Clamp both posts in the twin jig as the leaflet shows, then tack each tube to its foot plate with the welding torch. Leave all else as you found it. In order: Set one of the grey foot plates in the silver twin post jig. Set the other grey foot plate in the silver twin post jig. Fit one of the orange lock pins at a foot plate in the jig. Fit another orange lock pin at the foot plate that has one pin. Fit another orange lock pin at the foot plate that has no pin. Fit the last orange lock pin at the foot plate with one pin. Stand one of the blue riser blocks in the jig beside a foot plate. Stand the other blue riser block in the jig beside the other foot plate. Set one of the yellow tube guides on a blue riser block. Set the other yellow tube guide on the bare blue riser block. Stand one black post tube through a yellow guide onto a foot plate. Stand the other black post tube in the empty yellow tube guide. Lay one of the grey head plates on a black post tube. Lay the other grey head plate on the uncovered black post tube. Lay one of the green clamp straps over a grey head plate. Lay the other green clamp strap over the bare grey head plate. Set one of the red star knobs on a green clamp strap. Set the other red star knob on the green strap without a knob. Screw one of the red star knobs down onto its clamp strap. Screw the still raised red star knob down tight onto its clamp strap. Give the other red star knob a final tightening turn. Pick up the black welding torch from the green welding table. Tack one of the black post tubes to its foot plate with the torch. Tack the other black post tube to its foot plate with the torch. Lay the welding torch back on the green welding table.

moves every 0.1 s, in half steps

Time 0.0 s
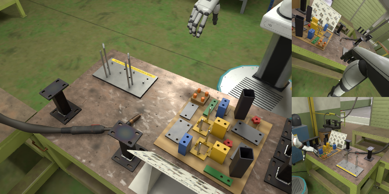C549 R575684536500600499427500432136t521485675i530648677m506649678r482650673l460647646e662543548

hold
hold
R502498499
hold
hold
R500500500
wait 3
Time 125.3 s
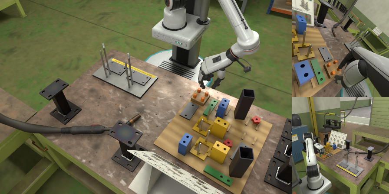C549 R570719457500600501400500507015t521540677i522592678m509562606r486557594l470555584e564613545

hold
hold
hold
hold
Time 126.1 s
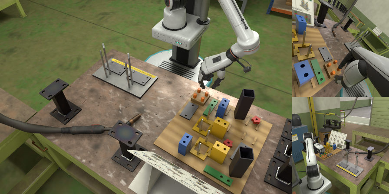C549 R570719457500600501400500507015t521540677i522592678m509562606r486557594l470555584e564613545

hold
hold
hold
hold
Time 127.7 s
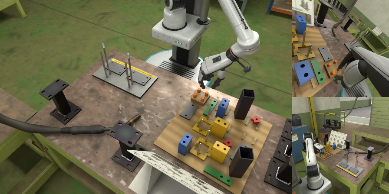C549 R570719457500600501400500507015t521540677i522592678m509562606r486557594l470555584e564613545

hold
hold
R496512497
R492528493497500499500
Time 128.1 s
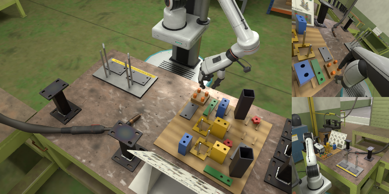C549 R569720456500600501400500507015t521540677i522592678m509562606r486557594l470555584e564614545

R490536494
R494530496
R496528500
R498522501
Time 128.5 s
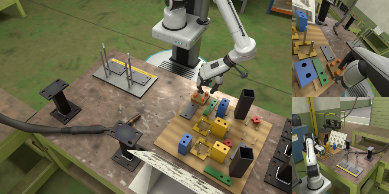C549 R568727455500600500400500507015t521540677i522592678m509562606r486557594l470555584e564617542

R499510503
hold
hold
hold
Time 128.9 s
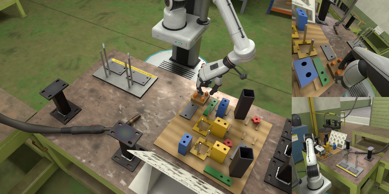C549 R568729455500600500400501507015t521540677i522592678m509562606r486557594l470555584e565617542

hold
Rt500502500i500499500
Rt500507500i500493500
Rt500512500i501489500
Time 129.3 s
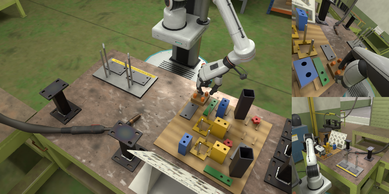C549 R568729455500600500400501507012t521543677i522590678m509562605r486557594l470555584e565617542

Rt500502499i500498499
Rt501514496i502487496m500500497r500501498l500500498
Rt503527490i504475490m500499495r500500496l500500496
Rt505539484i507463483r500500496l501501496
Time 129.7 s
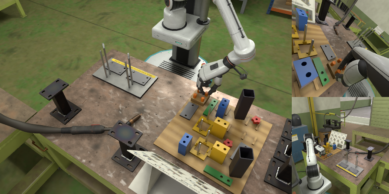C549 R568729455500600500400501507001t522550676i523582677m509562603r486557592l470555582e565617542

R498484501m500500495r499500496l501501496
R497466499t504538484i507464483m500500495r499500496l501501496
R497458499r500500496
R498464501m500500496r500501496l500501497
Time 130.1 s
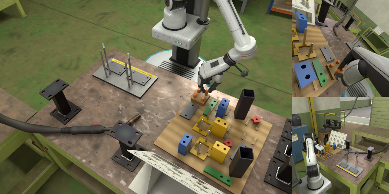C549 R568724455501600499400501507000t522551676i523582677m509561597r486557586l470557577e564615543

R498478501m500500496r500501496l500501497
hold
Rm500500496r500501497l500501497
R501498502
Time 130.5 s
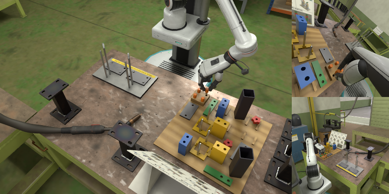C549 R568721455501600500400501507000t522551676i523582677m509562593r486558582l469558574e563614544

Rm500501497r500502498l500501498
hold
Rm500502498r499502498
hold
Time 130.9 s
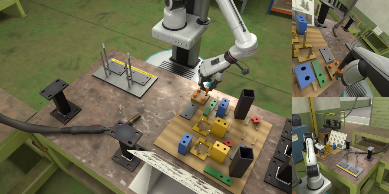C549 R568721455500600500400501507001t522551676i523582677m509563590r486560580l469559572e563614544

hold
hold
hold
hold
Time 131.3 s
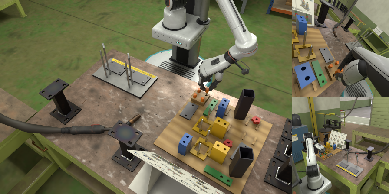C549 R568721455500600500400501507001t522551676i523582677m509564589r486560580l469559572e563614544

hold
hold
hold
hold
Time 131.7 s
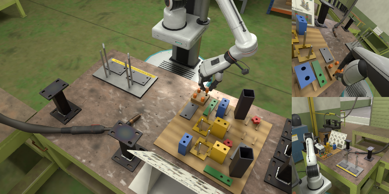C549 R568721455500600500400501507001t522551676i523582677m509564589r486560580l469559572e563614544

hold
hold
hold
hold
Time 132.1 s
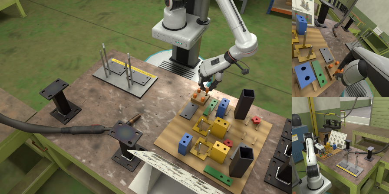C549 R568721455500600500400501507001t522551676i523582677m509564589r486560580l469559572e563614544

hold
R485486505498500501500
R468474507496500502500
R450460511
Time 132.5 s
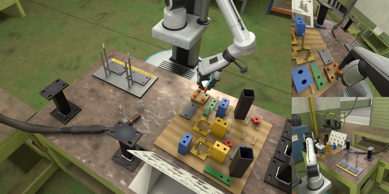C549 R564718455500600498400500507001t522551676i523582677m509564589r486560580l469559572e562612546

R439458517499500503500
R426462530503502505500
R418476542508502507500
R411488550505502506500
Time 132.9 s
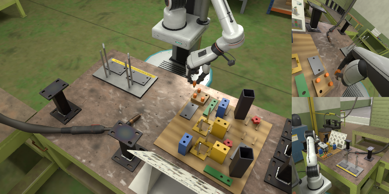C549 R549711461497600500400497507001t522551676i523582677m509564589r486560580l469559572e555604552

R412496552501502506500
R414504556
R414508556
R412510557
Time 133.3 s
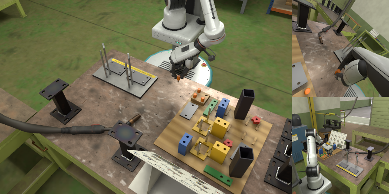C549 R529712472495600500400495508001t522551676i523582677m509564589r486560580l469559572e547597560

R413510554
R411510555
R411510555
R414512556
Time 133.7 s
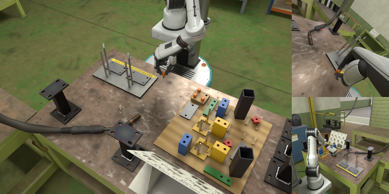C549 R510715483495600500400495508001t521551676i523582677m509564589r486560580l469559572e540593568

R416512552501500502500
R424512549
R435512541501500502500
R452514530
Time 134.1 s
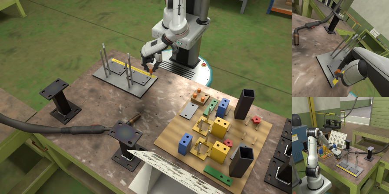C549 R495718492496600501400496508001t521551676i523582677m509564589r486560580l469559572e535590574

R469518519
R487522509
R497522504
R501514502
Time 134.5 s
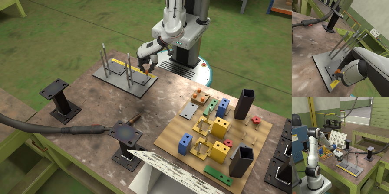C549 R489723495495600501400495508001t521551676i523582677m509564589r486560580l469559572e534591572

hold
hold
hold
hold
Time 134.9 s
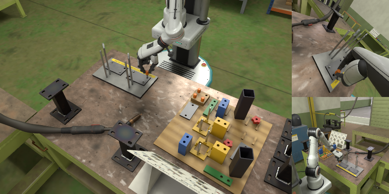C549 R490723495495600501400495508001t521551676i523582677m509564589r486560580l469559572e534591572

hold
hold
hold
hold
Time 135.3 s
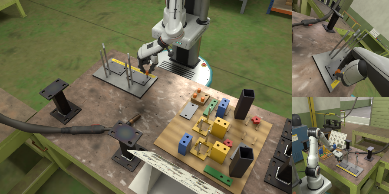C549 R490723495495600501400495508001t521551676i523582677m509564589r486560580l469559572e534591572

hold
hold
hold
hold
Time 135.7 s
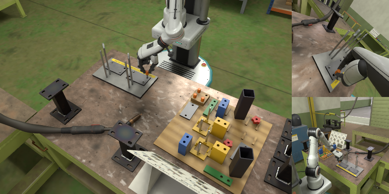C549 R490723495495600501400495508001t521551676i523582677m509564589r486560580l469559572e534591572

hold
hold
hold
hold
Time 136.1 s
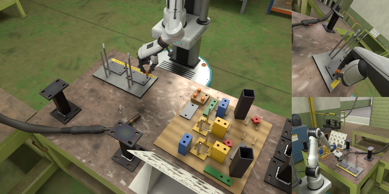C549 R490723495495600501400495508001t521551676i523582677m509564589r486560580l469559572e534591572

hold
hold
hold
hold
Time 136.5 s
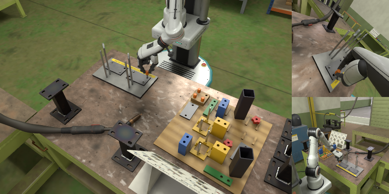C549 R490723495495600501400495508001t521551676i523582677m509564589r486560580l469559572e534591572

hold
hold
hold
R499508503
